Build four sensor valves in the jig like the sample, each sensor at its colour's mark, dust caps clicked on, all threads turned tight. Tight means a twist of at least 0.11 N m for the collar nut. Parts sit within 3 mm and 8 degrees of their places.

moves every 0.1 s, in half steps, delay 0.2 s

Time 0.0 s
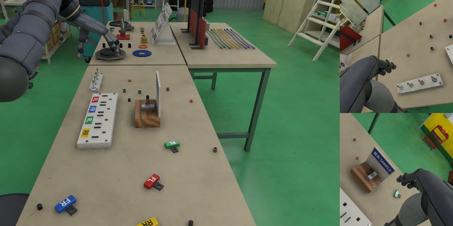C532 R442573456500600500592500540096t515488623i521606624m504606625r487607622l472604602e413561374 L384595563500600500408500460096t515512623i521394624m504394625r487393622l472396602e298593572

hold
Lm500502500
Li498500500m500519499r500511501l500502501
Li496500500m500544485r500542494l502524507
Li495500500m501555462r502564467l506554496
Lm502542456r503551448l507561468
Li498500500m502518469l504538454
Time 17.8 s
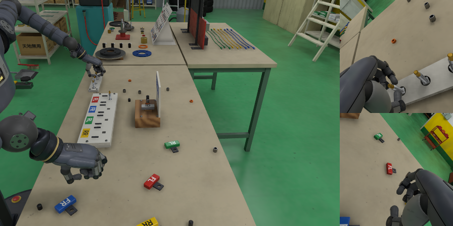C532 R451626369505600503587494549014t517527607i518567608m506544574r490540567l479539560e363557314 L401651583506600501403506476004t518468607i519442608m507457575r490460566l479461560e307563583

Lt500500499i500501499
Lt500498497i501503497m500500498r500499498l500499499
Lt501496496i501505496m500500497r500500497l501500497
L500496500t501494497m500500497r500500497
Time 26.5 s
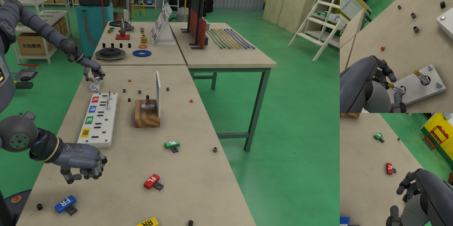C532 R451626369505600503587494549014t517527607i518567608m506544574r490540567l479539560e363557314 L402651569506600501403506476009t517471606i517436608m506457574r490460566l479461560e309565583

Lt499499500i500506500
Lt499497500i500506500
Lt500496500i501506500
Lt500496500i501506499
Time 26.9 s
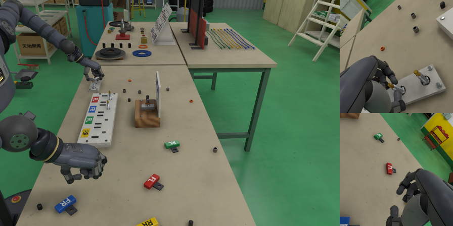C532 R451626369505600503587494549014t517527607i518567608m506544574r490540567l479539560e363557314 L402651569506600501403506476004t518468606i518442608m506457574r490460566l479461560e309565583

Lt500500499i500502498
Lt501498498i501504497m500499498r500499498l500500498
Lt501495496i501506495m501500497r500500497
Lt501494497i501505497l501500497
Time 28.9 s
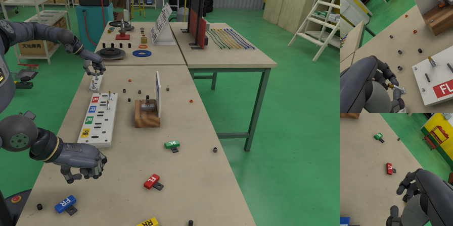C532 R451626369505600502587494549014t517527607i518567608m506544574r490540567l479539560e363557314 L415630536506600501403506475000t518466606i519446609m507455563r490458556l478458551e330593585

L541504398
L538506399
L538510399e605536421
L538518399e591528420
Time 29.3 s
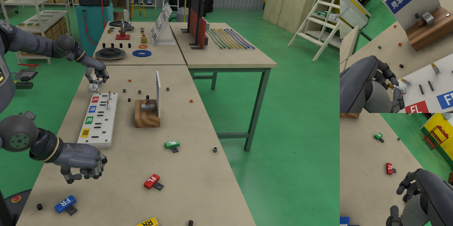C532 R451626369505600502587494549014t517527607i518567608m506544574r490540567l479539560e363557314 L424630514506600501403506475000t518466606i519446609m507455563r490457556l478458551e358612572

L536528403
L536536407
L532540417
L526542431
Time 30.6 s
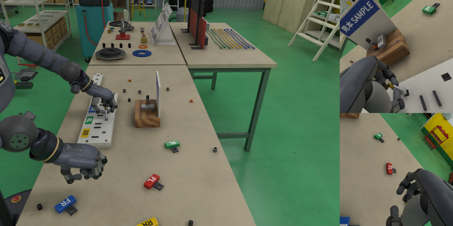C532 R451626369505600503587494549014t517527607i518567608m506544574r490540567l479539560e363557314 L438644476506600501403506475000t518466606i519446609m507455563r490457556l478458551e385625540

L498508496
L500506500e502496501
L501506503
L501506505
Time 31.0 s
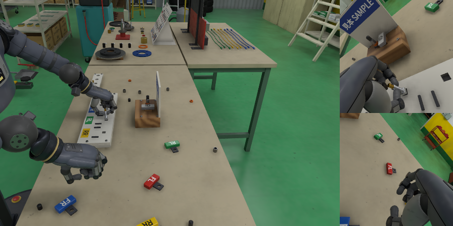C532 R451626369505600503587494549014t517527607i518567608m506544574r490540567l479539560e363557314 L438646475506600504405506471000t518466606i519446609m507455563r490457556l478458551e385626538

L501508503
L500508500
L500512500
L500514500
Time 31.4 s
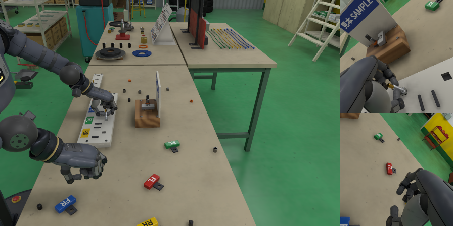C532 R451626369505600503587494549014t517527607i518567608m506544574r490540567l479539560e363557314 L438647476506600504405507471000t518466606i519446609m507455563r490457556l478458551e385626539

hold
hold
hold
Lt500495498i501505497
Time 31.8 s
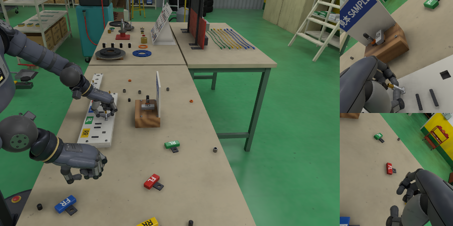C532 R451626369505600503587494549014t517527607i518567608m506544574r490540567l479539560e363557314 L438648476506600504405506471000t518466606i519446609m507455563r490457556l478458551e384626539

Lt500498499i500502499
Lt500501500i500499500
L500500500t500503500i500498500
L500494500498500499500t500504500i500497500
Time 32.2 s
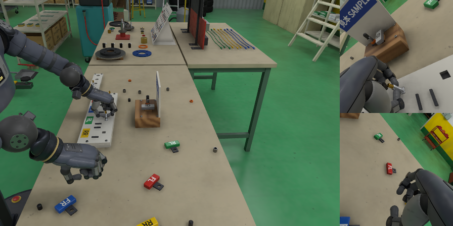C532 R451626369505600503587494549014t517527607i518567608m506544574r490540567l479539560e363557314 L438648476506600504405506471000t517466606i519446609m507455563r490457556l478458551e384626539

L500482500496500500500t500505502i499496500
L499464502t500508501i499488499m500501505r500502504l500501501
L499450506t500504500i499490499m500501506r500501504l501502505
L487450532m500500506r500502507l500501504
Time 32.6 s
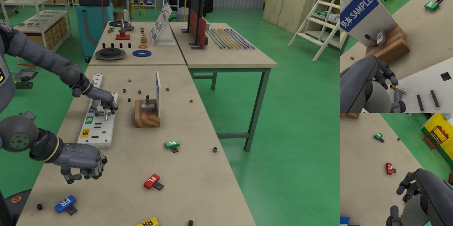C532 R451626369505600503587494549014t517527607i518567608m506544574r490540567l479539560e363557314 L438646476506600502405506471008t517471607i518442609m507455563r490457556l478458551e384626539

L473460563m500500506l500501503e480480556
L462478585500502500500m500501505r500500503l500500502
L458490596r500500502
L457498598m500500502r500500502l500500502
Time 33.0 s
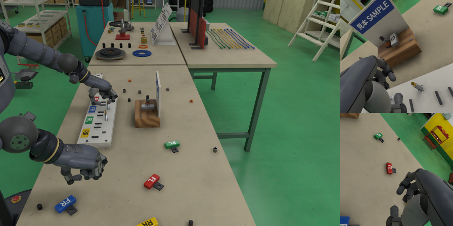C532 R451626368505600503587494549014t517527607i518567608m506544574r490540567l479539560e363557314 L434637485506600502404506471015t517474607i517433608m507456571r490459563l478460556e384623545

L458500599500502500500
L458502596r500500502l500500502e397460587
L457500598502502501500
L458500599
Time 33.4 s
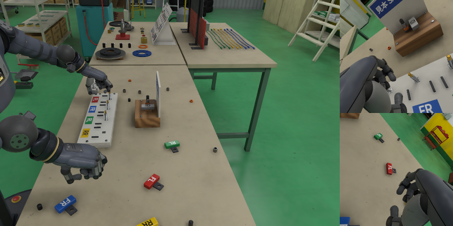C532 R451626369505600503587494549014t517527607i518567608m506544574r490540567l479539560e363557314 L425636506506600501404506473015t517474607i517433608m507456574r490459565l478460558e367619563

L458500599499502502500
L457500598l501501501
L457502598500502500500
L458508596500504500500
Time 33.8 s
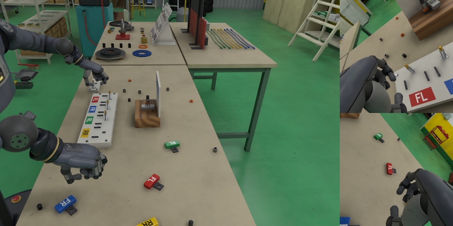C532 R451626369505600503587494549014t517527607i518567608m506544574r490540567l479539560e363557314 L416636527505600501404506474015t517474607i517433608m507456574r490459566l478460559e342606580

L460514595
L463518587
L468520574
L477518554
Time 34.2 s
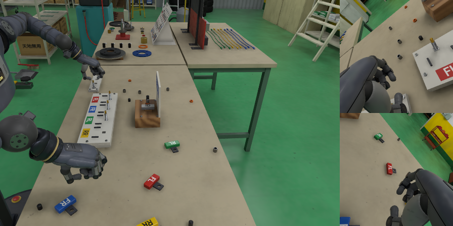C532 R451626369505600503587494549014t517527607i518567608m506544574r490540567l479539560e363557314 L408638547505600502403505476015t517474607i517433608m507456574r490459566l479461560e317579586

L485514536
L494508517
hold
L500500500
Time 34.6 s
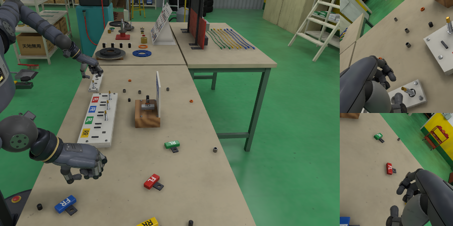C532 R451626369505600503587494549014t517527607i518567608m506544574r490540567l479539560e363557314 L403642557505600501403505476015t517474607i517433608m507456574r490459566l479461560e310563584

hold
L498502499
L501514494501502498500
L505528489
L505532489
L503530495
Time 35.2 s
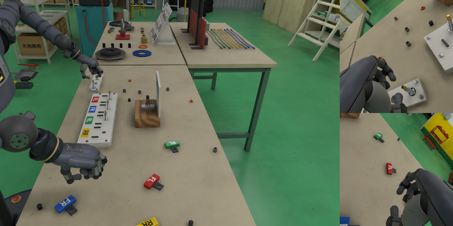C532 R451626369505600503587494549014t517527607i518567608m506544574r490540567l479539560e363557314 L403643557506600502403506476015t517474607i517433608m507456574r490459566l479461560e310564584

L501526498
L499522497
L498512499
L500504500
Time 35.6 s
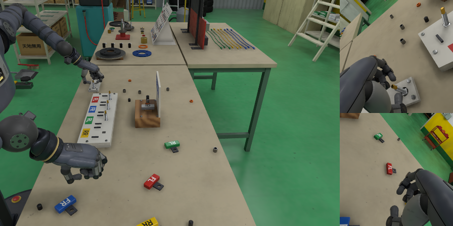C532 R451626369505600503587494549014t517527607i518567608m506544574r490540567l479539560e363557314 L404650556506600502403506477015t517474607i517433608m507456574r490459566l479461560e312570585

hold
L500500500
Lt500496500i500504500
Lt500495500i500505500
Li500505500
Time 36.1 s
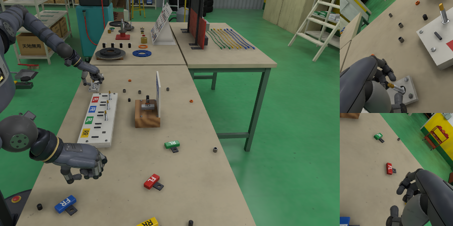C532 R451626369505600503587494549014t517527607i518567608m506544574r490540567l479539560e363557314 L404651555506600502403506477014t517473607i517433608m507456574r490459566l479461560e313571585

Lt500497500i501505500
Li501505500
Lt500498500i501505500
Lt500498500i500505500
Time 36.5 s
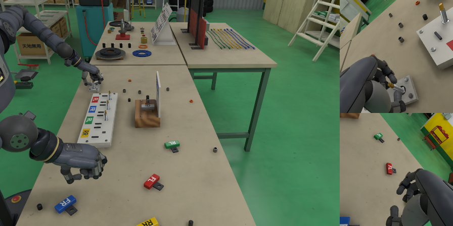C532 R451626369505600503587494549014t517527607i518567608m506544574r490540567l479539560e363557314 L404651555506600502403506476006t517468607i518439608m507456574r490459566l479461560e313571585

Lt500497500i500505500
Lt500497500i500505500
Lt500500499i500501499
Lt501498498i501503498m500500499r500500499l500500499
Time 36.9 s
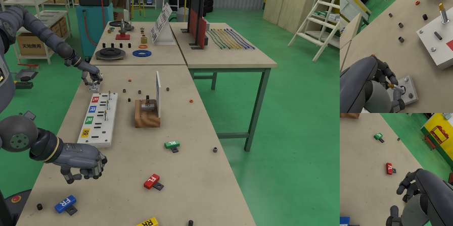C532 R451626369505600503587494549014t517527607i518567608m506544574r490540567l479539560e363557314 L404651555506600502403506477001t517466607i519444608m507456574r490459566l479461560e313571585

Lt501495496i501505496m500500497r500500497l500500497
Ll501500497
L500494500t500494497i501506497m500500497r500500497
L500486500t500494498m500500497r500500497l501499497
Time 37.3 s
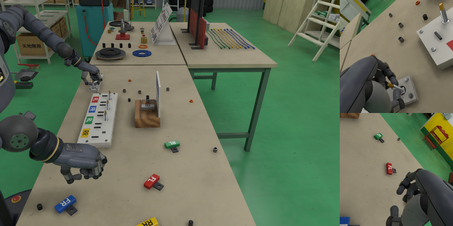C532 R451626369505600503587494549014t517527607i518567608m506544574r490540567l479539560e363557314 L404651556506600502403506476000t518466606i519445607m507456572r490459564l479461558e313571585

L500478500m500500497
L501474498m500500497r500500497
L503462495m500500497r499500497l500500498
L507448488
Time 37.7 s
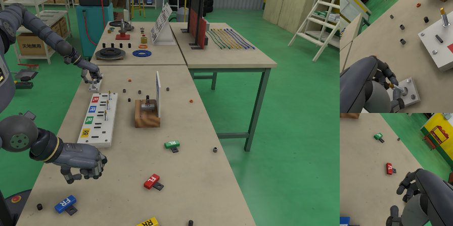C532 R451626369505600503587494549014t517527607i518567608m506544574r490540567l479539560e363557314 L404647555506600502403506477000t517465606i519445608m507456568r491459561l479460555e312568584

L519436472t501494497m500500497r500499497l500500498
L535432451
L549448431m500500497r500499498l500499499
L558466421e599644502
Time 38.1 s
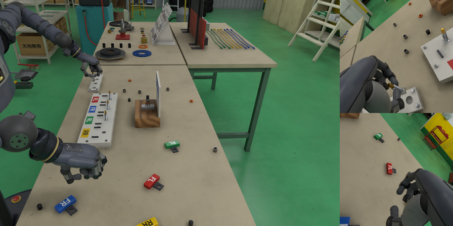C532 R451626369505600503587494549014t517527607i518567608m506544574r490540567l479539560e363557314 L408635549506600502403507476000t518465606i519445608m507456565r490459558l479460552e314572585

L562484414e627644484
L563494409m500499499r500499499l500499499e641622465
L560498406e641598450
L558498402e635574440
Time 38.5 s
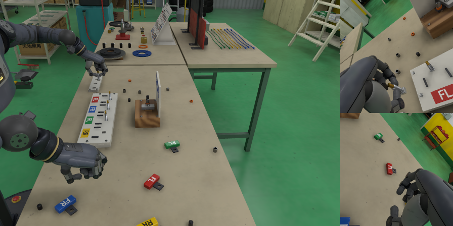C532 R451626369505600502587494549014t517527607i518567608m506544574r490540567l479539560e363557314 L419630534506600501403506477000t518465606i519446608m507456563r490459557l479459552e331594584

L552500400
L545500399
L538500396
L532500393
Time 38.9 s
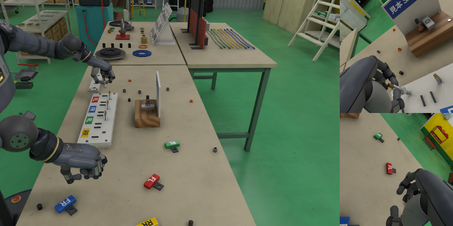C532 R451626369505600502587494549014t517527607i518567608m506544574r490540567l479539560e363557314 L431630513506600502403506477000t518465606i519446608m507455562r490458556l478458551e359612572

L524500393
L517502391e579510410
L511504390e569506411
L509508390e558506409
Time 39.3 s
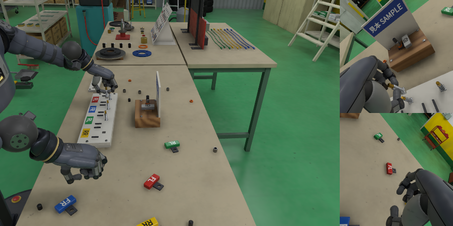C532 R451626369505600502587494549014t517527607i518567608m506544574r490540567l479539560e363557314 L437630490506600502403506476000t518465606i519446608m507455562r490458556l478458551e380618554

L506520394e550498418
L508534399e547480435
L507546415e536478449
L504552432e517496457
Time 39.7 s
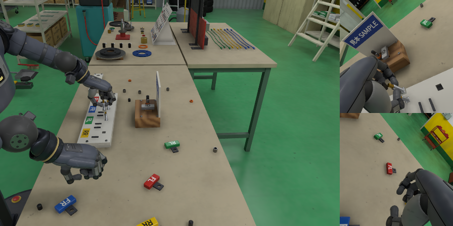C532 R451626369505600502587494549014t517527607i518567608m506544574r490540567l479539560e363557314 L439633467506600502403506476000t518465606i519446608m507455562r490458556l478458551e393618535

L501546456
L500532474
L500516488
hold
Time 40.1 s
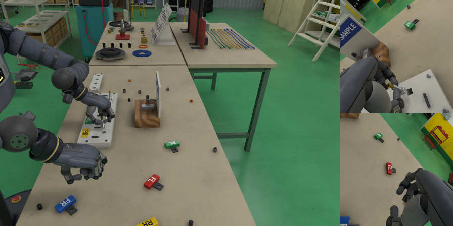C532 R451626368505600503587494549014t517527607i518567608m506544574r490540567l479539560e363557314 L440643454506600502403506476000t518465606i519445608m507455562r490458556l478458551e398617525

hold
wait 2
L502504501502494501500
L502508501504488500500
L500510500
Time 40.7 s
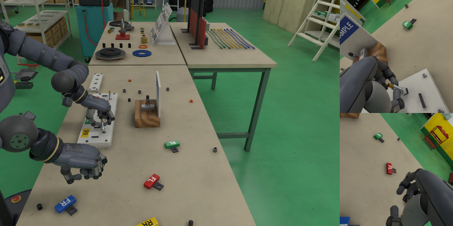C532 R451626369505600503587494549014t517527607i518567608m506544574r490540567l479539560e363557314 L440644453506600502403506476000t518465606i519445608m507455562r490458556l478458551e398618524

L500508500
L502506501
L502506504
L501508503
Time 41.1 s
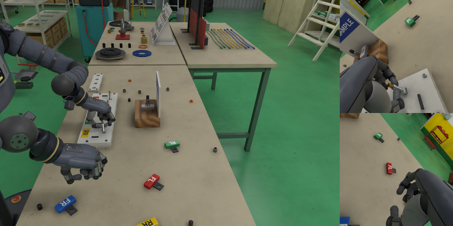C532 R451626368505600503587494549014t517527607i518567608m506544574r490540567l479539560e363557314 L440646453506600504404507471000t518465606i519445608m507455562r490458556l478458551e398619522

L500508500
L500510500
L500508500
L500506500
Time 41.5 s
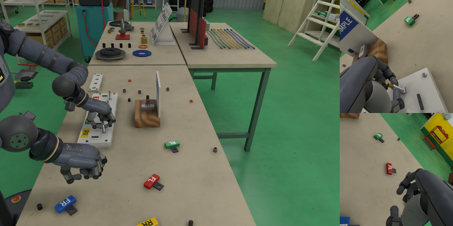C532 R451626369505600503587494549014t517527607i518567608m506544574r490540567l479539560e363557314 L440647454506600504404507472000t518465606i519445608m507455562r490458556l478458551e398619522

hold
hold
hold
R511500505502504501500t500494500i499506500 Lt500497499i500503498
